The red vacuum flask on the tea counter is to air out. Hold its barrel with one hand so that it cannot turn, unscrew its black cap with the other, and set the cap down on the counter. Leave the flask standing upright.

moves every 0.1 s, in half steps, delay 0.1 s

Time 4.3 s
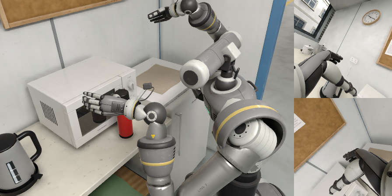C532 R503574550404529495501521598081t513490603i518589604m503590605r489590602l476588586e597609557 L460605421440517578577537552081t513510603i518411604m503411605r489410602l476412586e514677363

hold
Lt500501500i500498500
Lt500507497i500492496m500495498r500498499
Lt500514493i500488493m500490494r500492496l499496497
Lt499517489i500483489m500482488r500486492l499491493
Lt500515488i500484488m500487490r500485490l498485486
Lt500508492m500491493l499487488
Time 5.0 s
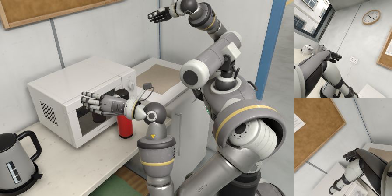C532 R503574550404529495501521598081t513490603i518589604m503590605r489590602l476588586e597609557 L460605421440517578577537552081t513522598i518402600m503401600r489403598l476410584e514677363

Li500493493m500494495r500494495l499491491
Lt500501498i500497496m500496497r500495495
Lt500501500i500501500m500499500r500499498
R495508495501498496500 L501508506500502498500t500497503i500505504m500504504r500503502l500500501
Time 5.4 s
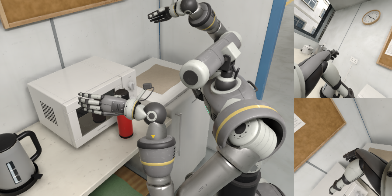C532 R503574550404529495501521598081t513490603i518589604m503590605r489590602l476588586e597609557 L460605421440517578577537552081t513530590i518390590m503390591r489391590l475398574e514677363

R488520485503496492500 L502522518502504498500i500503502m500501501
R476536473506492485500 L505542534503508495500t500485509i500508505m500504501
R464552460511488476500 L508562547505510491500t500499500i500501501m500502501e532536514
R455566448514484468500 L512578559505514489500t500498501i500502501e536532499
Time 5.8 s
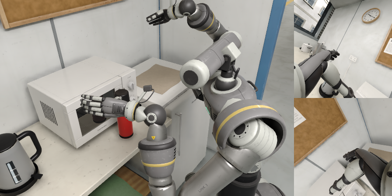C532 R500579547407535492499518598081t513490603i518589604m503590605r489590602l476588586e595608558 L460610425442517580579535550081t512526593i518395593m503392593r489394592l475398574e517681365

R449574436513482464500 L513592565504516487500t501487506i500508504m500506503e546536496
R448572432515482464500 L515594563506516487500t500502500i500499500m500499500e551540507
R451566434515482464500 L516588558506516487500t500493503i500504502m500503501e552540513
R453560440514484466500 L513582553505514489500t500510495i500494497m500497499e550536513
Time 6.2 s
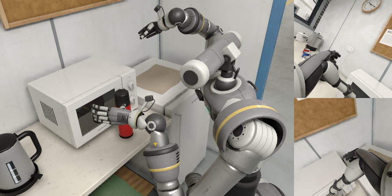C532 R490594534420559487490509599081t513490603i518589604m503590605r489590602l476588586e583603560 L463629439453519586587526542081t513517599i518400597m503397596r489394592l475398574e526689366

R461552447510486470500e429468497 L510572545505512491500e544528510
R468544454509488475500e471430478 L511562537505510491500t500507496
R470540456509488477500e485406464 L513558535503510492500i500499499
R465546448510486472500e466402454 L512566541503512492500
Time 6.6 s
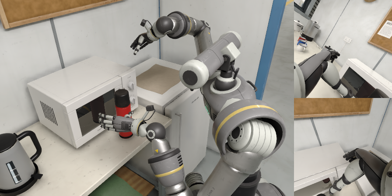C532 R482606522437576485481504598081t513490603i518589604m503590605r489590602l476588586e568594560 L466645449463518591592518534081t513526594i518395594m503394595r489394592l475398574e536695368

R456558441514484466500e438404446 L511576549505514491500
R451568436515484462500 L510584559507514489500
R451578434516482457500 L509588569506516487500
R455582439516482457500 L508580576504516487500
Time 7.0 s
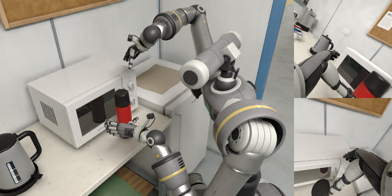C532 R474619510459591488471500596081t513490603i518589604m503590605r489590602l476588586e555573548 L469661460473518595596510526081t513527593i518395594m503394595r489394592l475398574e543699371

R466578456513484464500e402480447 L503560570505514489500
R476564473510488470500e420512478 L500538561503510492500
R488544489506492481500e447524495 L498520545501506494500
R495528497503494490500e472518500 L498510529502504498500
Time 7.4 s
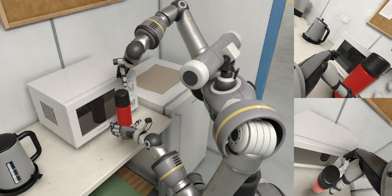C532 R467635500487599495460499592081t513490603i518589604m503590605r489590602l476588586e534567536 L470674475484516597599501516081t513527593i518395594m503394595r489394592l475398574e544701379

hold
R500502500
R500500500500500500500
hold
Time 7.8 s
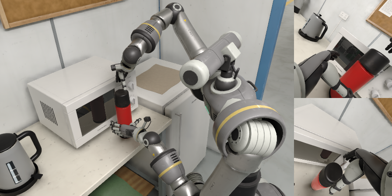C532 R467639500492600496458500591081t513490603i518589604m503590605r489590602l476588586e530569536 L470675478486515598599500514081t513527593i518395594m503394595r489394592l475398574e543700381

R500504500 L499500506
R500512502 L499500522
R500522502 L497500541e490496534
R500530502 L493504555
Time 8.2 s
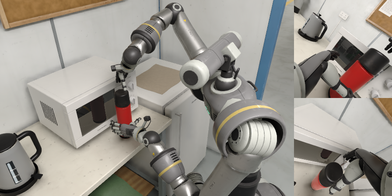C532 R467640500492600496458500591081t513490603i518589604m503590605r489590602l476588586e530569536 L470675480486515598599500514081t513527593i518395594m503394595r489394592l475398574e543700383

R498534498 L492506562e480490547
R498536498 L493508566500500498500e469484539
R498536498 L490508562e466480535
R498532500 L491508556e472482534
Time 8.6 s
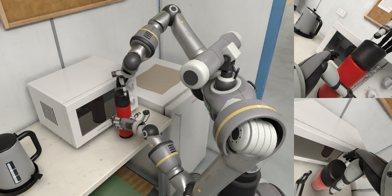C532 R466647500492600496458500591081t513490603i518589604m503590605r489590602l476588586e527571535 L469676493486515598599500514081t513527593i518395594m503394595r489394592l475398574e539698392

R498526500 L494508545e477484527
R498518498e488514504 L496506533e484488518
R498510498e491516507 L496502519e489492512
Re497510508 L499502508
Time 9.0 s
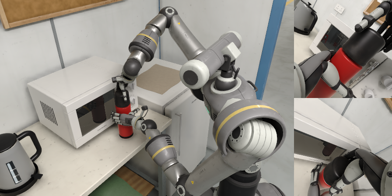C532 R466653499492600496458500591081t513490603i518589604m503590605r489590602l476588586e523573535 L467678503486515598599500514081t513527593i518395594m503394595r489394592l475398574e534695399

hold
hold
hold
Rt500502501m500497500r500497500l500498501 Lt500498501i500502501m500503502r500502502l500501501
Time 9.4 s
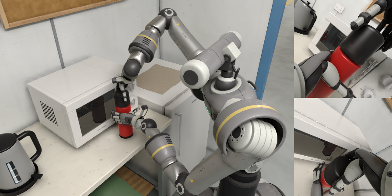C532 R466653499492600496458500591081t513490603i518590604m503590605r489590602l476588586e523575536 L467678504486516598599500514081t513527593i518395594m503394595r489394592l475398574e534694399

Rt500505501m500495500r500495500l500497502 Lt500496503i500504503m500505504r500505504l501503503
Rt500504501m500495500r500495500
Rt500504501m500495500r500495500 Li500503503m500505504r500505504l501503503
Rt500506500m500495500r500495500l500497502 Lt500498501i500499500m500505503r500505503l500503503
Rm500495500r500495500l500496502 Lt500498501i500498499m500505503r500506503l500504503
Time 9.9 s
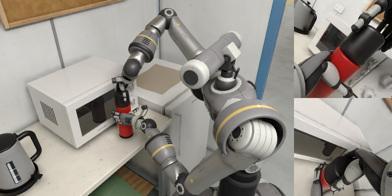C532 R466653499492600496458500591080t513494604i518590604m503584605r490584602l476585587e523575536 L467678504486516598599499514081t513523596i518399596m503399599r489399596l476401577e534694399

Rm500495500r500495500 Lt500498502m500505503r500506503l500504504
Rt500504500m500499500r500495500l500497501 Lt500497502m500505503r500505503l500504504
Rt500514501i500492502m500496500r500501500l500499500 Lt500497502m500505503r500504503l500505504
Rt501533498i499483504m500491500r500502500 Lt500496502m500505503r500504502l500500499
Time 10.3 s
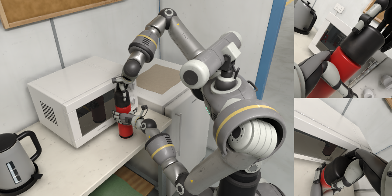C532 R466653499492600496458500591074t513499604i518590604m503581605r490578602l476581589e523575536 L467678504486516598599500514081t513520598i518397595m503405603r490406600l476406581e533694399

Rt503548490i499474504m500485499 Lm500505502r500505501l500499499
Rt503548489m501483499 Lt500497502m500506501r500506501
Rt504548487i499475503m501482498r500499500l500499501 Lt500497502m500505500
Rr500498500 Lt500496502m500504500r500501500
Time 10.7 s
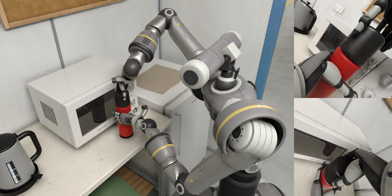C532 R466653499492600496458500591067t513503605i518585606m503581605r490580602l476581589e523575536 L467678504486516598599500514081t513516600i518397596m503412605r490412602l476406581e533694399

Lt500494503m500505500
Lt500494503m500505500
Lt500495502m500505500
Lt500496501m500499500
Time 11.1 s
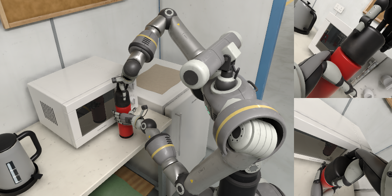C532 R466653499492600496458500591067t513503605i518585606m503581605r490578602l476580590e523575536 L467678504486516598599500514081t513511603i518397596m503418605r490412602l476406581e533694399

Lt500496501m500499500
Lt500494501
Lt500501500
hold
Lt500503500
Lt500497500
Lt500495500
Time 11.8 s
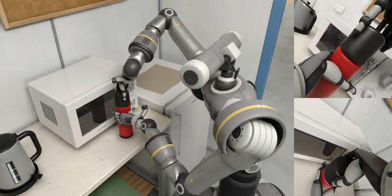C532 R466653499492600496458500591067t513503605i518585606m503581605r490578602l476579590e523575536 L467678504486516598599500514081t513508604i518397596m503417605r490412602l476406581e533694399

Lt500497501i500503502m500501500
Lt500480503i500511505m500507500r500503501l500501501
Lt501462499i499519507m500512500r500505501l500502502
Lt502453494i499522506m500514499r500506501
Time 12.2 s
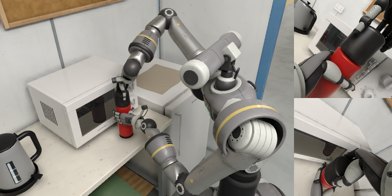C532 R466653499492600496458500591067t513503605i518585606m503581605r490578602l476579590e523575536 L467678504486516598599500514076t512499606i518403599m503418605r490413602l476406581e533694399

Lm500516499r500507502
Rt503548487i498477503 Lt502462493i500515504m500519498r500512502l501508505
Li500512504l501509506
R502504500 Lm500519498l500507505
R502510500 Ll500504502
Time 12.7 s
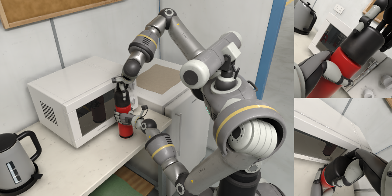C532 R466653499492600496458500591068t513503605i518586605m503581605r490578602l476579590e523575536 L467678504486516598599500514064t513492606i517412601m503420606r489415602l476409584e534694399

R500512500
R500512502 Li501510503m500517498l501506504
hold
hold
R500512500500486498500
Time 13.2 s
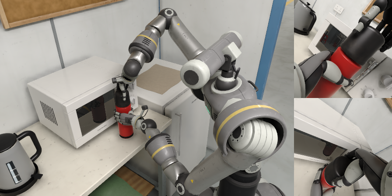C532 R466653499492600496458500591068t513503605i517586605m503581605r490578602l476579590e523575536 L467678504486516598599501514063t514492606i517412601m503421606r489416603l476409584e534694399

R500512500500474498500
R500512502500468500500t500548487m502482499 Lt500461493i501509503
R500512500502464500500
R500512500502464500500t493548487i502476503
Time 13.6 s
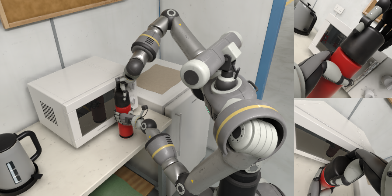C532 R466653499492600495443500582067t521503605i515586605m501579605r490578602l476579590e526576539 L467678504485516598599501515063t514492606i517411601m503420606r489416603l476409584e534694399

R500512500500464500500 Lt498462493r501510501l501505503
R500512500500460498500t486548486m505484499
R500512498500458498500t483548486i504477503
R500512498500458500500 Lt497463493m500520498
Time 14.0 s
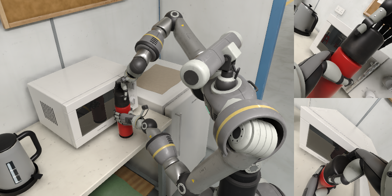C532 R466653500494600494426499568064t526504605i513584605m500579605r489577602l476579590e530580545 L466678504483516597598501517063t514491606i517411601m503419606r489415602l476409584e535695400

R500512498498458500500t481547486i505477503m506483499
R500512498500458498500 Li501509503l501504502
R500512498500460498500
R500512500500472500500t490548486i502479503m504481498
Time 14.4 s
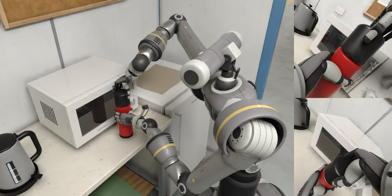C532 R466653499496600493412500547066t508503604i519583606m504581606r489578602l476579590e536585550 L467678504483516597599501517064t513491606i517411601m503419606r490415602l476409583e535695401

Rt502547488i499482502m501480498r500492500
Rt509546489 Li501508502r501511501l500505503
R500512502t514546490i496483502m498480498
R500512502500496498500t515547489i495484502
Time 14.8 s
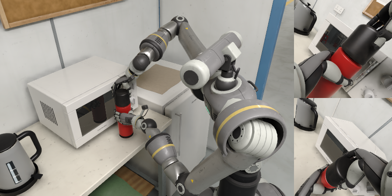C532 R466653499496600492408499540064t499504603i523581606m508582605r490579602l476579590e538588553 L467678504485516598599501515063t513491606i518411601m503419606r490415602l476409583e534694400

R501510504500480498500t516547489
R501506504500462498500
R498504502500440500500t512548487i496482502m499480498r500497500e536542527 Lt498462493i501506502r501512501
R498502500500424500500r500502500
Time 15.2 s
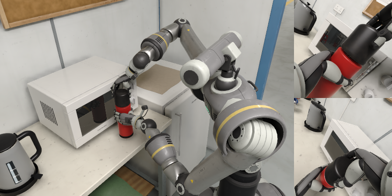C532 R466653499498600492402500521067t509503604i520583606m505581605r489576602l476579590e541592556 L467678504486516598599501514063t513491606i518412601m503419606r490415602l476409583e534694399

R500502500500418500500
R498500500498418500500
R498498498498418500500i498481502r501495500e500548512
R497498496498416502500r501493500e485542506
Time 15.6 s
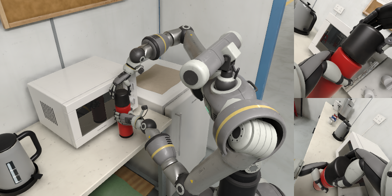C532 R466653500504600492407501463066t512503604i519583606m504581605r489578602l476579590e547602560 L467678504486516598599500514063t513491606i517411601m503419606r490415602l476409583e533694399

R498498498498414502500r501496500e472528500
R498498498498412502500t505549487r501503500e458506491
R498498498498408500500
R497500496498404500500i498483502m501482498r500501500
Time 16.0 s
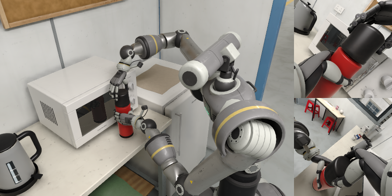C532 R466653500508600496448501415066t513503604i518582606m504580605r489577602l476579590e542607560 L467678504486515598599500515063t513491606i517411601m503419606r490415602l476409584e533695399

R499500494498398502500r500493500
R499500494498396500500
R499500494498394498500r500498500 Lt497462493i501507502m501520498l501503502
R501500494498404498500r500503500
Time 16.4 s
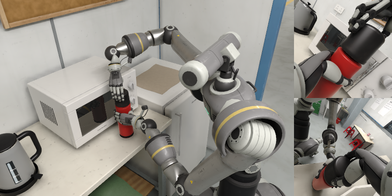C532 R466653500508600503519501402066t515503605i517583606m503580605r489575602l476579590e527599552 L467678504486515598599500515063t513491606i517411601m503419606r490415602l476409584e533695399

R501500496498430498500
R501500496498456498500t501549487r501501500
R501500496498478498500r501494500
hold
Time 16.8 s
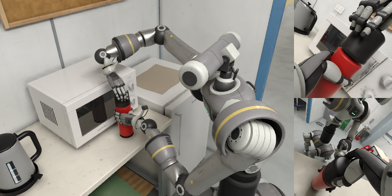C532 R466653500507600506560501420066t515503605i517583606m503580605r490578602l476579590e516596544 L467678504485515598599500515063t513491606i517411601m504419606r490415602l476409584e534695399

Rr500498500
Rt500549487r500503500
R500500500500500500500
Ri500484503r500499500
Rr500493500 Lm500520498r500512502l501502501
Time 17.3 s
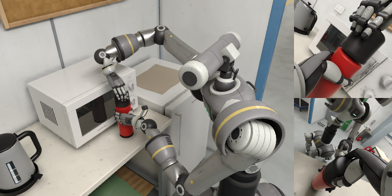C532 R466653500506600506561501421066t514503605i517583606m503580605r490578602l476579590e516596544 L467678504486515598599500515063t513491606i517411601m504419606r490415602l476409584e534695399

hold
Rr500501500
R500500500500500500500m501483499r500504500
hold
Ri498482503r500495500
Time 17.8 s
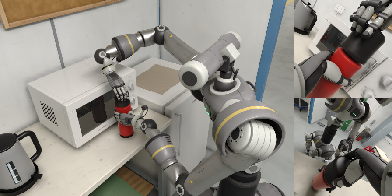C532 R466653500506600506561501420068t513502605i519586605m504580605r490577602l476579590e516596544 L467678504486515598599500515063t513491606i517411601m504419606r489415602l476409583e534695399

hold
Rt500531496i499489502m501489499r500497500
Rt500506500i500497501m500498500r500502500
Rt500501500i500499500m500501500r500504500
Rt500501500i500501500r500504500l500501500
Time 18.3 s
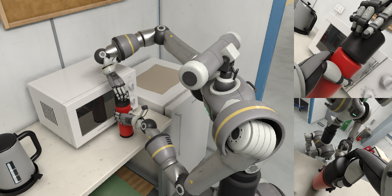C532 R466653500506600506561501420070t513501604i519586605m504580606r489576602l476579590e516596544 L467678504486515598599500515063t513491606i517411601m504419606r489415602l476409583e533695399

Rt500501500m500502500r500503500l500502499
Rt500501500r500503500
Rt500499500m500505500r500505500l500504498
Rt499497500i499502500m500507500r500507500l500506497
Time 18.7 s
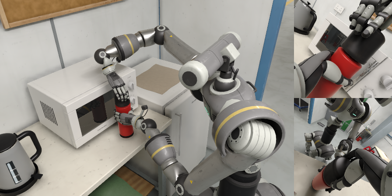C532 R466653500507600506561501421074t514498604i519587605m504582606r489581602l477580590e516596544 L467678504486515598599500514063t513491606i517411601m504419606r489415602l476409583e533695399

Rt499492499i499502499r500507500l500506497
Rt499488497r500506500l500506497
Rt499493499m500502500l499505497 Lt497461492i501506502r501512502l501501501
Rt500498500
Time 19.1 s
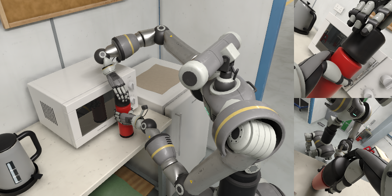C532 R466653500506600506561501421081t513488602i518589604m504589606r489590602l477586587e516596544 L467678504486515598599500514063t513491606i517411601m504419606r489415602l477409583e533695399

Rt500502501 L500500500500500500500
Rl500502499
hold
Ll500501500
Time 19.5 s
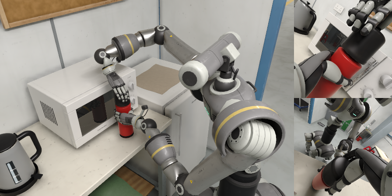C532 R466653500506600506561501421081t513489603i518589604m503590606r489591602l477586587e516596544 L467678505486515598599500514063t512491606i517411601m504419606r489415603l477408583e533695399

R500500500500506500500
R499498496498524498500 Ll500499500
R501496496498546498500 Lm500519498r501512502l500502502
R502498500500574500500t500501500
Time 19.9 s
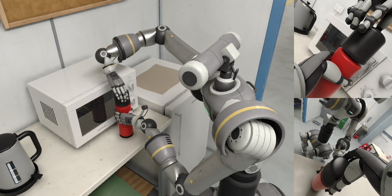C532 R466652499508600504550500414081t513489603i518589604m503590606r489591602l477588586e517596545 L467678505486515598599500514063t511490606i517411601m504419606r489414603l477408583e533695399

R502500502500594500500 Lt499462492m500520498r501513502l500501501
R500500502500602500500 Ll500502502
R500500500500600500500
R500500500498596500500
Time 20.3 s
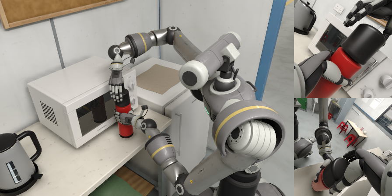C532 R466652500509600499484501401081t512490603i518589604m504590606r489591602l477588586e531600555 L467678505486515598599500514063t512490606i517411601m503419606r489414603l476408583e533695399

R500500500498594500500
R500500500500590500500
R502498500500586500500
R500500500500586500500
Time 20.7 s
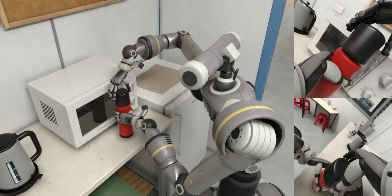C532 R466652499506600494425500434081t512490603i518589604m504590606r489591602l477588586e544609561 L467678504486515598599500514063t512490606i517411601m503419606r489414603l476409583e533695399

R500500500500586500500
R500500500500586500500e493476495
R500500502500588500500e480458489
R500500502500590500500e463444479 Lt500462492i500506502
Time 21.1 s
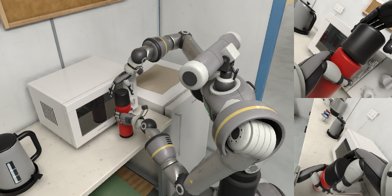C532 R466652499501600492400500491081t512490603i518589604m504590606r489591602l477588586e546609562 L467678505486515598599500514063t512490606i517411601m503419606r489414603l476409583e533695399

R500500500500594500500e445426463
R500500498498600500500
R500500498498602500500
R500500498500598500500
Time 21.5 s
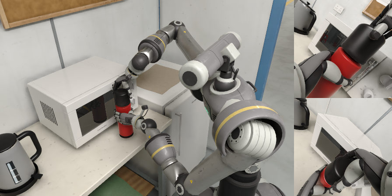C532 R466652500495600493419500559081t512490603i518589604m504590606r489591602l477588586e535594554 L467678505486515598599500514063t512490606i517411601m503419606r489414603l476409583e533695399

R500500498500576500500
R500500498500550500500
R500500502500526500500
hold
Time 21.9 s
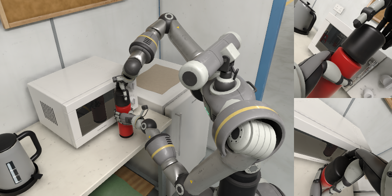C532 R466652499492600496457500590081t512490603i518589604m504590606r489591602l477588586e523581541 L467678505486515598599500514063t512490606i517411601m503419606r489414603l476409583e533695399

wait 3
R500500500
hold
Rt500508501i500493501m500497499r500497500l500498501
Rt500511501i500490501m500494499r500494500l500496502
Rt500510501i500492501m500491499r500491500l500494503
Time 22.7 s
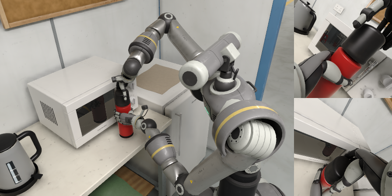C532 R466652499492600496458500591081t513494604i518586605m504588605r489589602l477587586e522581540 L467678504486515598599500514063t512490606i517411601m503419606r489414603l476409583e533695399

Rt500507501i500500501m500490500r500490500l500493503
Rt500506501m500494501r500489500 Lt501462492r501512502
Rt500515500i500489501m500497500r500495500l500495502
Rt502532496i499476500m500492500
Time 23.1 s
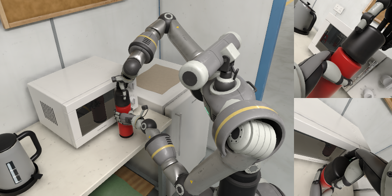C532 R466652500492600496458500591070t513501605i518585605m503583605r489577602l477579590e523581540 L467678504486515598599500514063t512490606i517411601m503419606r489414603l476409583e533695399

Rt504548487i499468498m500486499r501494500
R500500500500494500500t504549487m500485500r501493500
R500500500500478500500t504548486i499469498m500483499l500499501
R500500500500456500500r500493500
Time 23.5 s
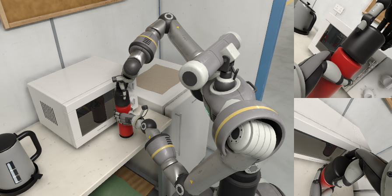C532 R466652499493600496455500589065t514504605i518582605m503582605r489576602l477577591e523581541 L467678504486515598599501514063t513490606i517410601m503419606r489414603l476409583e533695399

R500500502500428500500m501484499
R500500502500408500500t502547486i499470498m502485499e569578575
R500500500500400502500t500539491i500475500m502488500r501495500
R498500500500402502500t499530495i500480500m502491500r501496500
